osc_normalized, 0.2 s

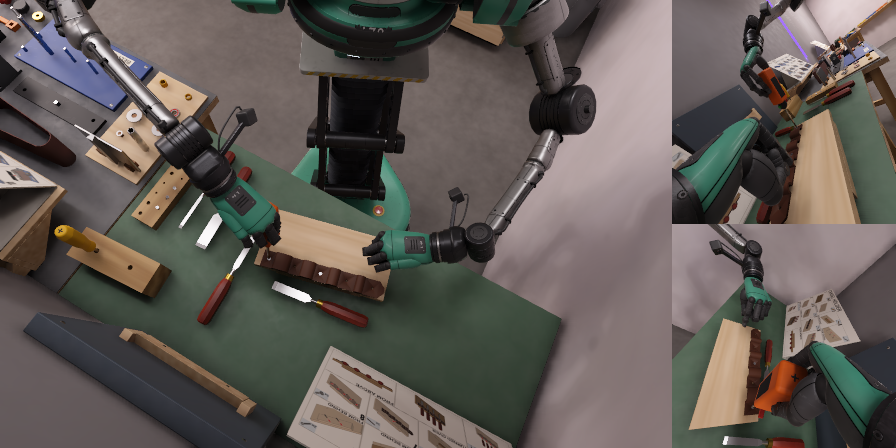R 431 -171 1031, 4 6 -100, 62 78 7, 32, tips 9 15 125, 24 61 128, 5 64 131, -12 47 120, -28 49 109. L 437 36 926, 3 -50 -87, -5 87 -50, 0, tips 21 -44 81, 18 -46 124, 6 -44 74, -10 -40 66, -22 -39 60. Base. Camera 663 -55 1732, -33 2 -94, -5 100 4

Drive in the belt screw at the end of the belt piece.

[0.000, 0.000, 0.000, 0.000, 0.000, 0.000, 0.62, 0.000, 0.000, 0.000, 0.000, 0.000, 0.000, 0.000, 0.000, 0.000, 0.000, 0.000, 0.000, 0.000, 0.000, 0.000, 0.000, 0.000, 0.000, 0.000, 0.000, 0.000, 1.00, 0.000, 0.000, 0.000, 0.000, 0.000, 0.000, 0.000, 0.000, 0.000, 0.000, 0.000, 0.000, 0.000, 0.000, 0.000, 0.000, 0.000, 0.000]
